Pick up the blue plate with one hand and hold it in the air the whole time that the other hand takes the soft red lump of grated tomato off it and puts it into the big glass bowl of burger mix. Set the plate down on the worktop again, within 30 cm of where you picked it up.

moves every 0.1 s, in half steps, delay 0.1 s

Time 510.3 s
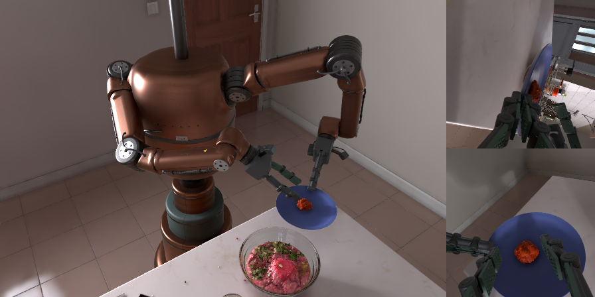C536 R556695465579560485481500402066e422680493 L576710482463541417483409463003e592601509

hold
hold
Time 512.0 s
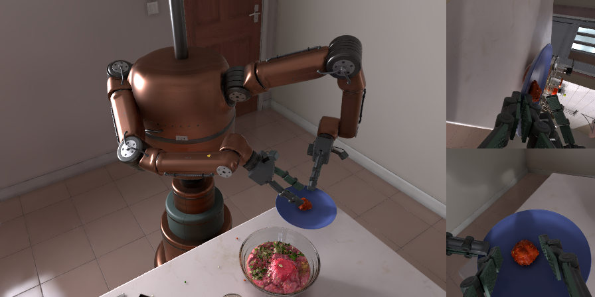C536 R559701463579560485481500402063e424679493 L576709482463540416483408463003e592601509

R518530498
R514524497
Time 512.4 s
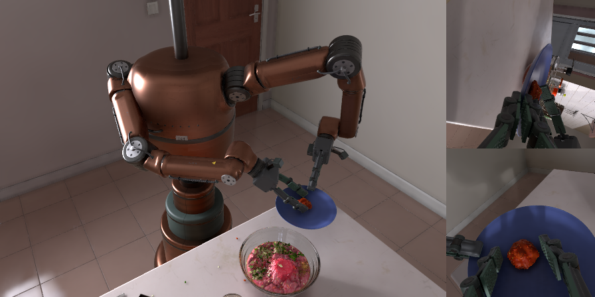C536 R563707463579560485481500402063e428680495 L576709482463540416483408463003e592601509

hold
R498500501500500500493
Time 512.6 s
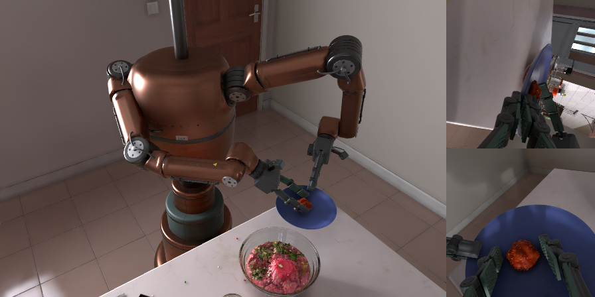C536 R564708462579560485481500402063e428681496 L576709482463540416483409463003e592601509

hold
hold
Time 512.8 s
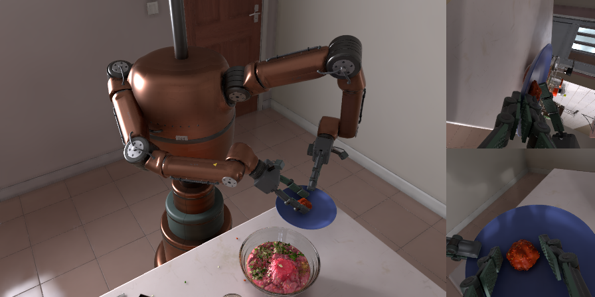C536 R563708462579559485481501402062e428681496 L576709482463541416483409463003e592601509

hold
R498500501498502501474
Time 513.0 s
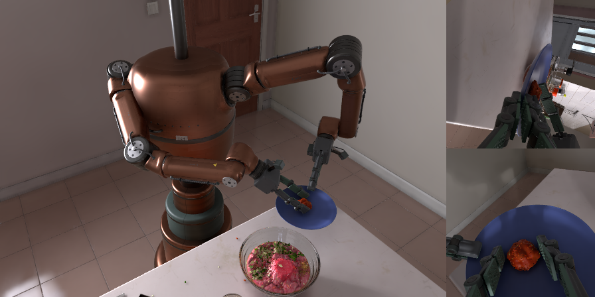C536 R564708462579559485481501402056e428681496 L576709482463541416483409463003e592601509

hold
hold
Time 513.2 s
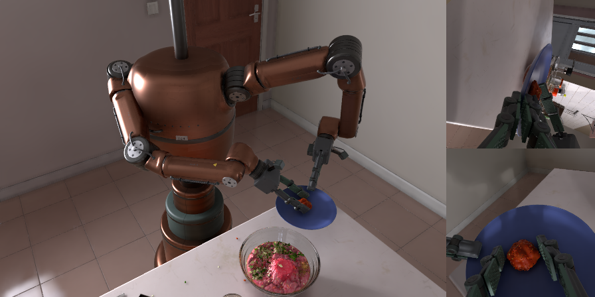C536 R564708463579559485481500402049e428681496 L576709482463541416483409463003e592601509

hold
hold
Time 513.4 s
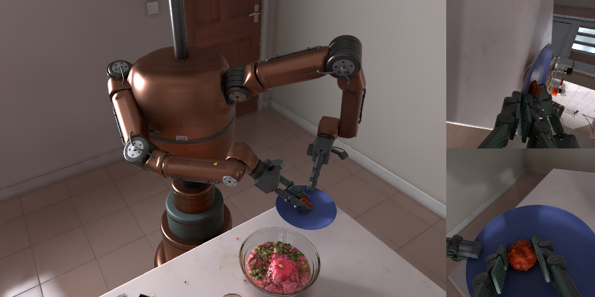C536 R563708463579560484480500402037e428681496 L576709482463541417483409463003e592601509

R498500501500500500497
hold
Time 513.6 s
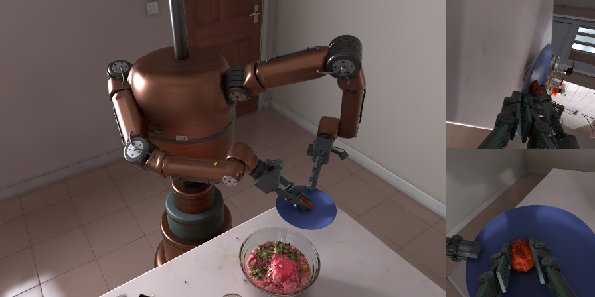C536 R563708462579560484480500402030e428681496 L576709482463541417483409463003e592601509

hold
R500498500
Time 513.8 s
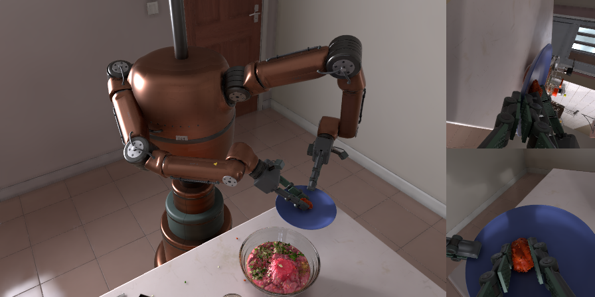C536 R563708462579560484480500402028e428681496 L576709482463541417483409463003e592601509

R498486501e499480490
R498472501e496464482
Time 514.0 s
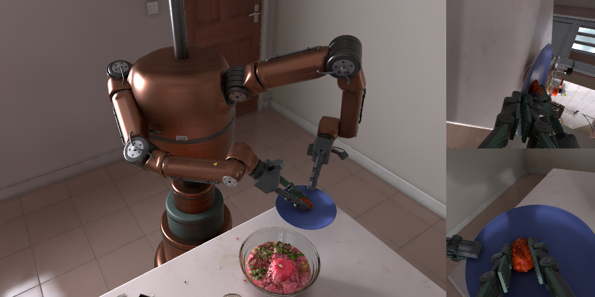C536 R563708462579560484480500402027e428681496 L576709482463541417483409463003e592601509

R497454497e495456480
R495446491
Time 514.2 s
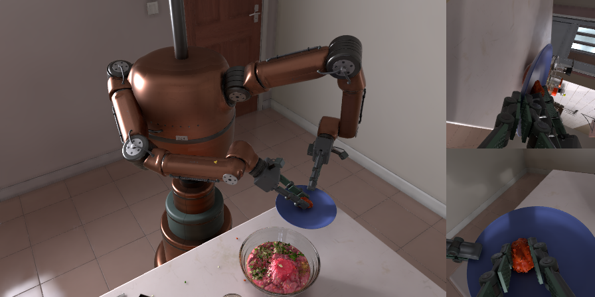C536 R563705462579560484480500402027e428678494 L576709482463540416483408463003e592601509

R493444486
R490452482
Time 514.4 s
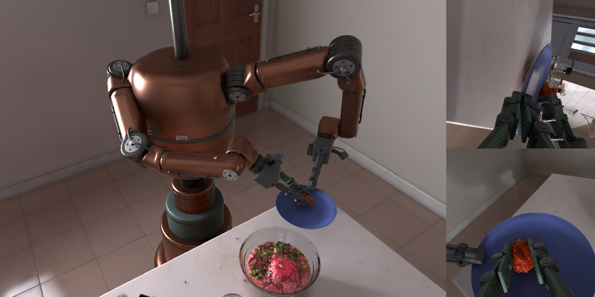C536 R563699461579560484480500402027e427673492 L576709482463540416483408463003e592601509

R491468486
R495482491
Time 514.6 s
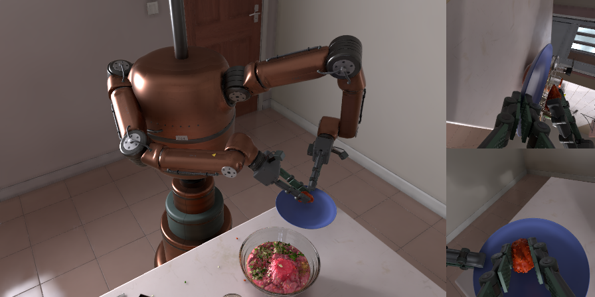C536 R562697460579560484480500402027e427672492 L576709482463540416483408463003e592601509

hold
hold
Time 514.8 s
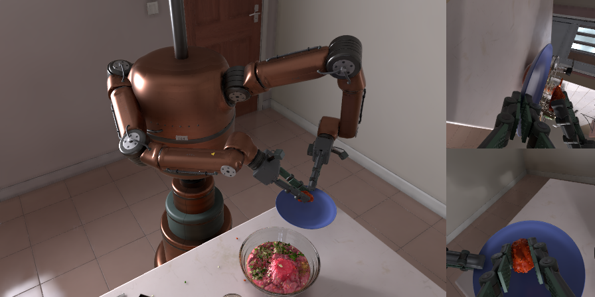C536 R562695459579560484480500402027e427671491 L576709482463540416483408463003e592601509

hold
hold
R485498488500502500500
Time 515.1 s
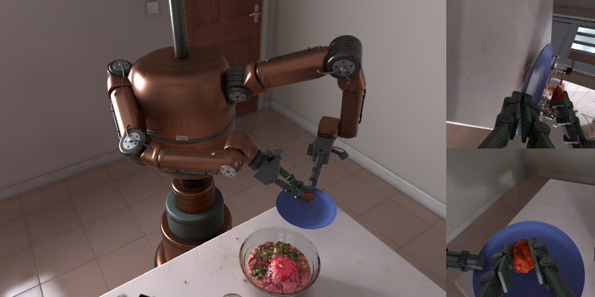C536 R562695459579560484480500402027e427671491 L576709482463540416483408463003e592601509

R472498469500504500500
R451498445501510502500
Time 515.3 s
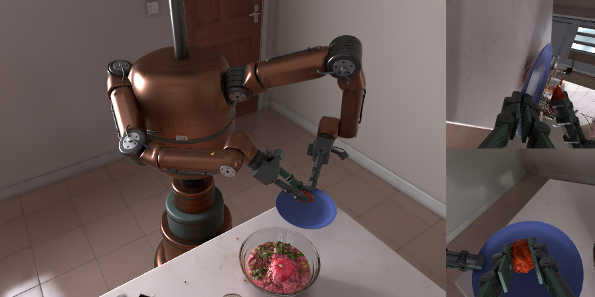C536 R561695458579560484480500402027e427671491 L576709482463540416483408463003e592601509

R436498427501512502500
R424498414501516502500
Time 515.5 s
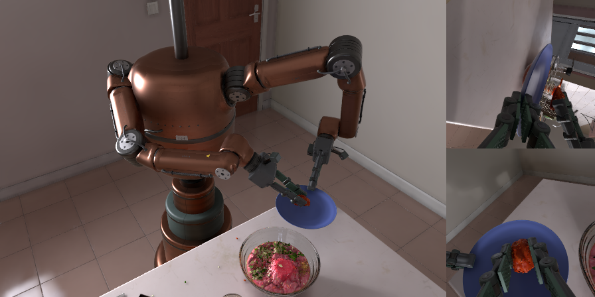C536 R557695453578560482477500403027e424671490 L576709482463540416483408463003e592601509

R419498407501516502500
R416498404501518504500
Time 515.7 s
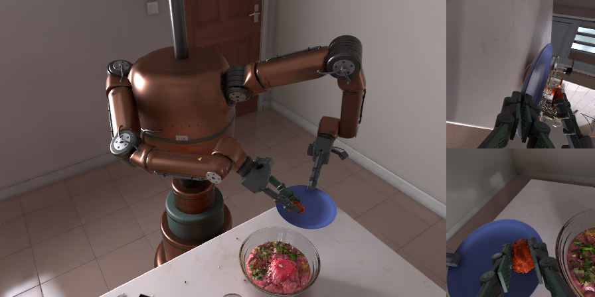C536 R550695445576561478473500404027e420670489 L576709482463540416483408463003e592601509

R415498402501518504500
R417496402501518504500
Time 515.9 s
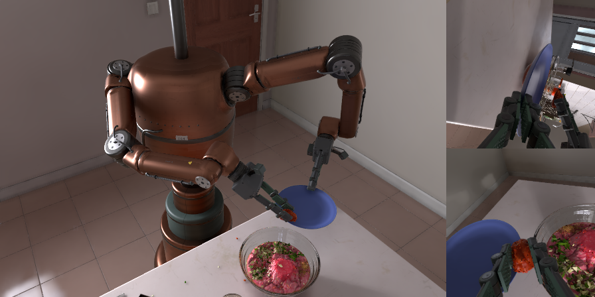C536 R543695437575562475468500405027e416670488 L576709482463540416483408463003e592601509

R418500404501518502500
R422510411501518502500
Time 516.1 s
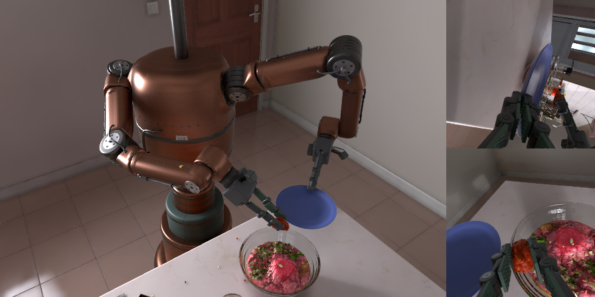C536 R536695428573562471463501407027e413668487 L576709482463540416483408463003e592601509

R433526424499516503500e477512500
R452548447
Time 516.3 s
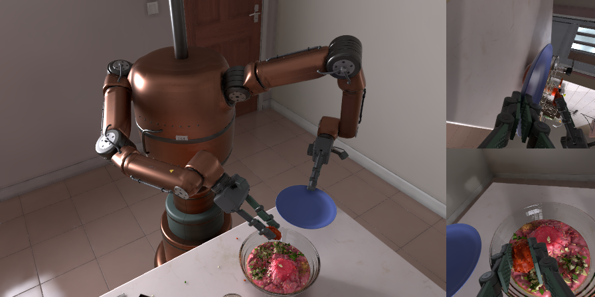C536 R530696421571563468458501409027e410668486 L576709482463540416483408463003e592601509

R472564469498506501500
R487568488500504500500
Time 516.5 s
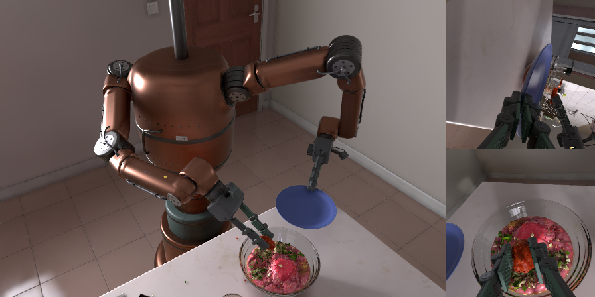C536 R526700416569563465455500411027e408670487 L576709482463540416483408463003e592601509

R497564497
R498552501
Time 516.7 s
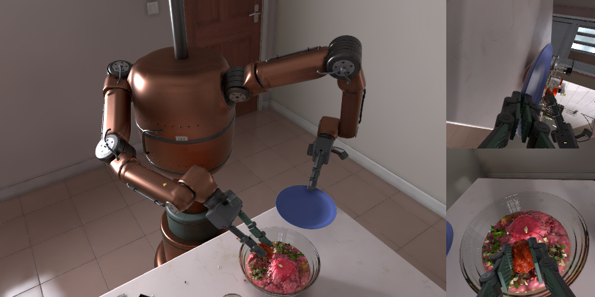C536 R525706415569563465455500411027e408673488 L576709482463540416483408463003e592601509

R499542503
R498524501
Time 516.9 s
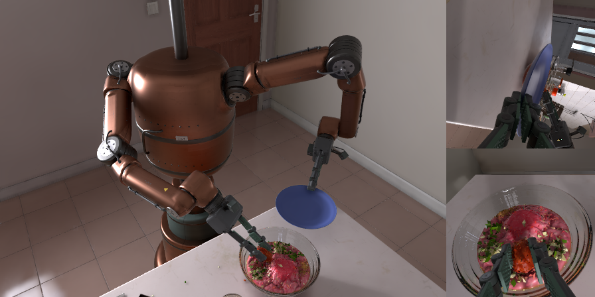C536 R525711415569563465454500411027e409676488 L576709482463540416483408463003e592601509

R498512501500500500520
R498502501
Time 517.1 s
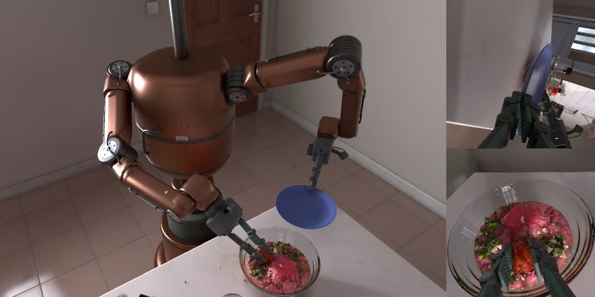C536 R525713415569563465454500411027e409677489 L576709482463540416483408463003e592601509

hold
hold
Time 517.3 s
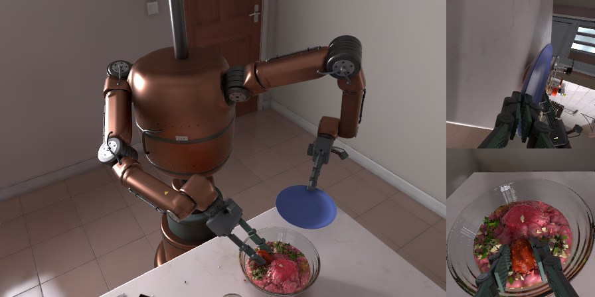C536 R525714415569563465454500411042e409677489 L576709482463540416483408463003e592601509

hold
hold
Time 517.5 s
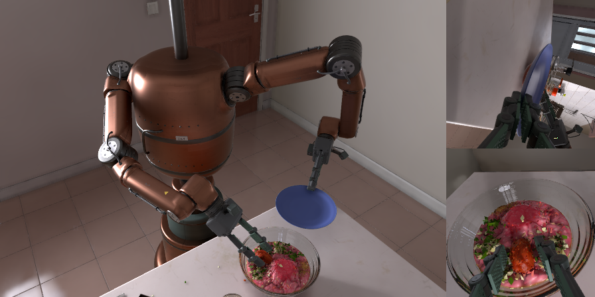C536 R525714415569563465454500411047e409677489 L576709482463540416483408463003e592601509

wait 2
R495482504 L510506503
R489462506500500500523 L520516504
R484440508 L536530506
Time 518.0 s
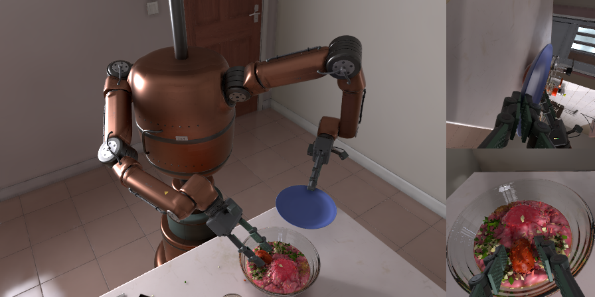C536 R525713415569563465454500411047e409677489 L576709482463540416483408463003e592601509

R481428511 L547538507497500499500
R474416516 L549546508499498496500
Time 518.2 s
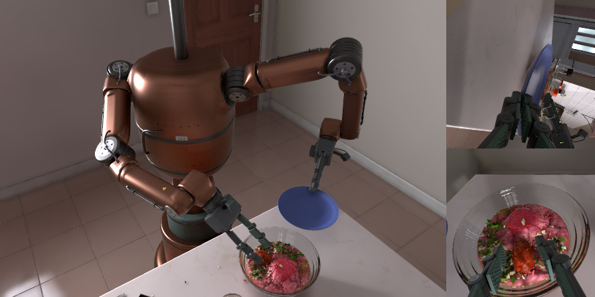C536 R523709415569563465454500411054e406675488 L579712483462540416484408464003e593604510

R467406516 L542550506
R462402519 L527554505
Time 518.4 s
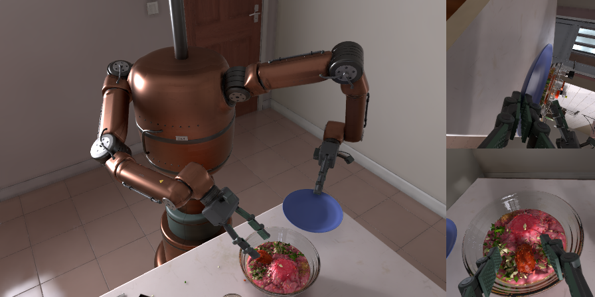C536 R522702417569563464454500411070e403672487 L584716483463540416483408464003e596607512

R462404519 L516554503
R468418518 L507546502
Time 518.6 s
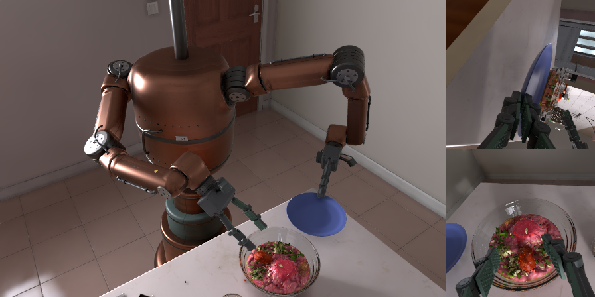C536 R518693418569563464454500411070e400668485 L587721484463541416482409463003e598612514

R475436513 L503536501
R484462510 L501528502
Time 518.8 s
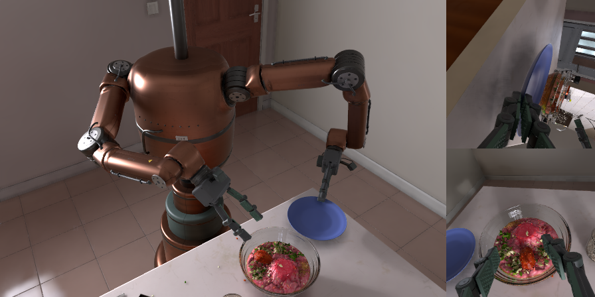C536 R516686420569563464454500411070e396664484 L588725484463541416482409463003e600616516

L499520503
L498512501
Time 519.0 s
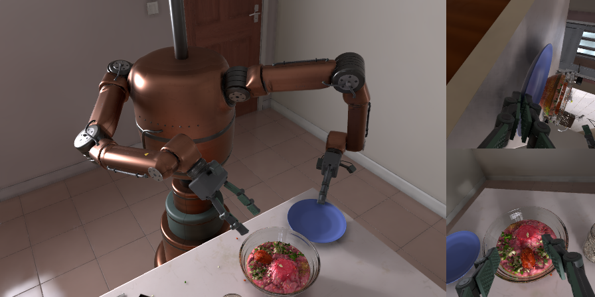C536 R514682420569563464454500411070e394662484 L588728484464541416482409463003e601618517

hold
hold
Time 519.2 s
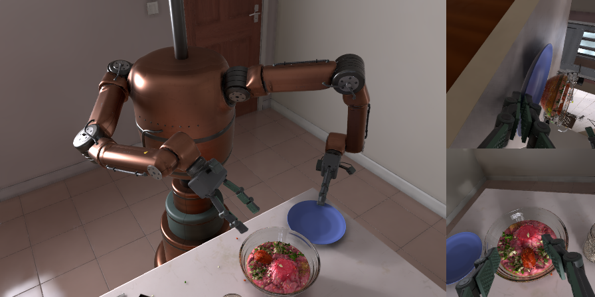C536 R514681421569563465454500411070e394661484 L588730484464541416482409463003e601619517

hold
hold
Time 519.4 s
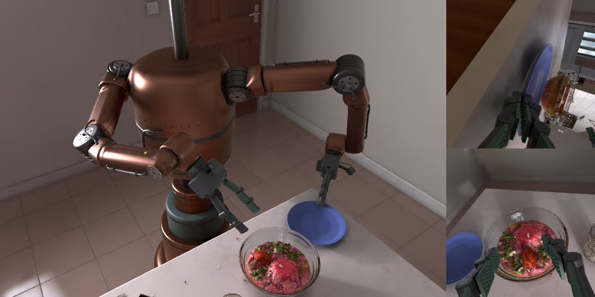C536 R514681421569563465454500411070e394661484 L588730484464541416482409463003e601619518

L501498502500502500515
hold
hold
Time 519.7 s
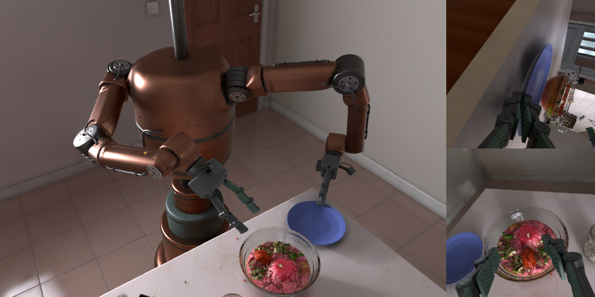C536 R514681421569563465454500411070e394661484 L588730484464541417482409463003e601619517

hold
hold
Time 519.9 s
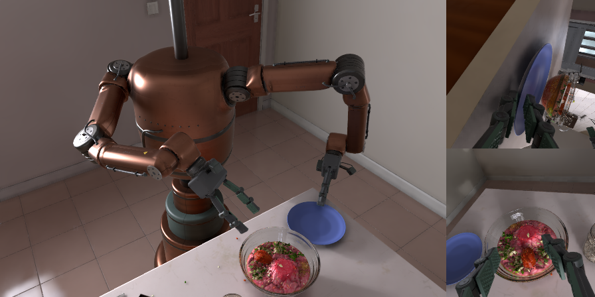C536 R514681421569563465454500411070e394661484 L588730484463541417482409463017e601619517

L498500501
L499500503
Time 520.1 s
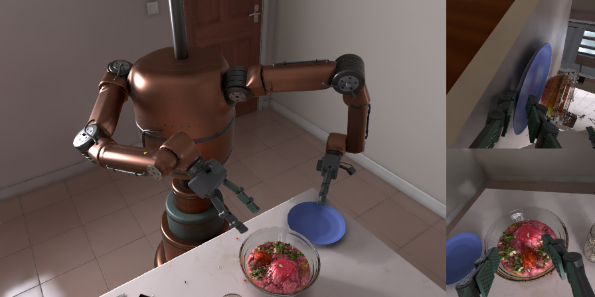C536 R514681421569563465454500411070e394661484 L588730484463541417482409463020e601619517

L505498515
L511494530
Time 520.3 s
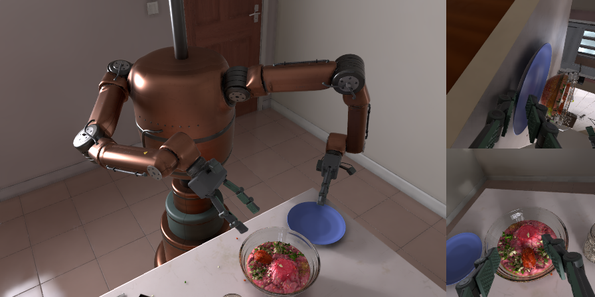C536 R514681421569563465454500411070e394661484 L588730484463541417482409463020e601619517

L517488543
L521478548500500500540
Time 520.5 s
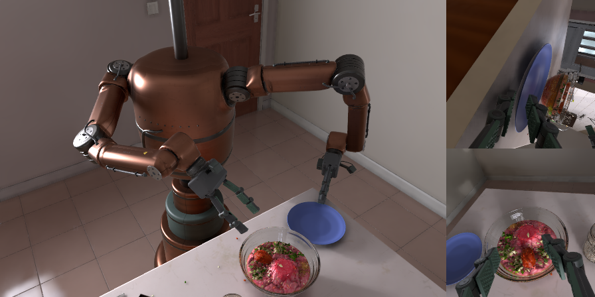C536 R514681421569563465454500411070e394661484 L589729487463541417482409463021e601619518

L522456550500500500540
L522434552500500500540
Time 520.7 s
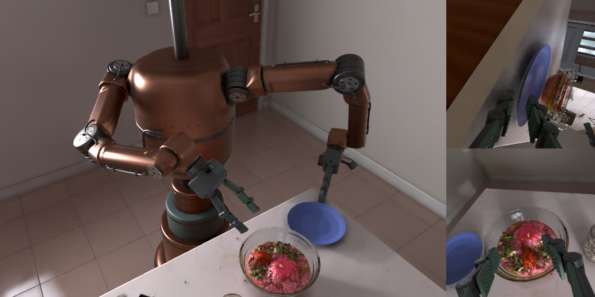C536 R514681421569563465454500411070e394661484 L591728491463541417482409463023e601619518

L522410550500500500540
L518400547500500500536
